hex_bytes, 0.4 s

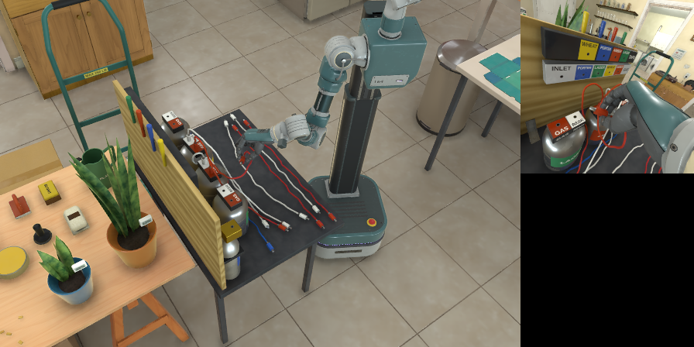R -46 1310 1160, -43 88 -21, -87 -34 36, 10, tips 15 34 125, 24 60 126, 6 59 125, -10 43 56, -22 42 51. Base. Camera 2334, 1 77 64, 100 -1 0

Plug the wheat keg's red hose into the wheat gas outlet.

6EEC5189693B745B6BFFF800800800800800800800800800800800800800800800800800800
